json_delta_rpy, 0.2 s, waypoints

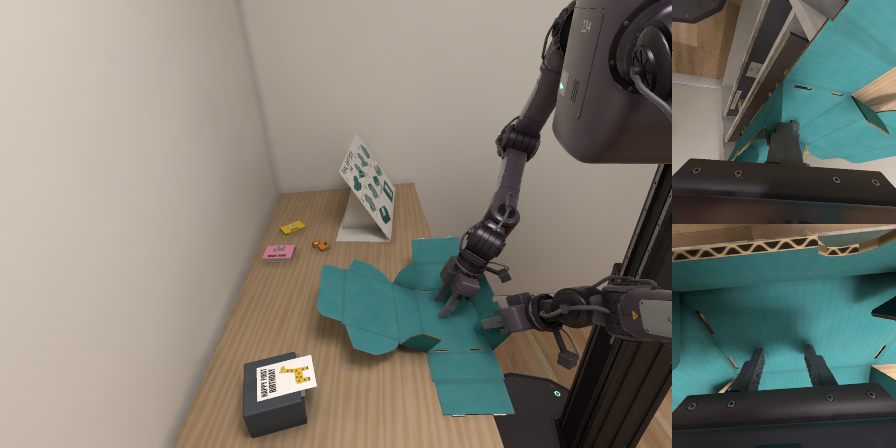R 328 47 838, 42 10 -90, -24 97 0, 49. L 226 128 876, 61 -37 -70, 72 63 29, 0. Base. Camera 323 746 1494, 30 -81 -50, -95 -29 -11

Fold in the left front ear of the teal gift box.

{"right": {"position": {"x": -1.4, "y": -2.5, "z": -14.0}, "rotation": {"roll": -0.3, "pitch": 0.6, "yaw": 0.0}}, "left": {"position": {"x": 1.4, "y": 0.4, "z": -1.8}, "rotation": {"roll": 0.0, "pitch": 0.1, "yaw": 0.0}, "grip": 0.01}}
